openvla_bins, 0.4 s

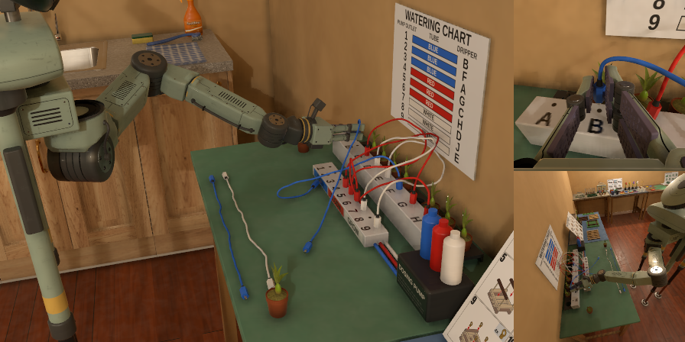R 267 -111 1592, 92 -3 38, 36 39 -85, 13. Base. Camera 720, -6 -90 -44

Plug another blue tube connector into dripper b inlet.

129 128 128 128 128 128 1 128 128 128
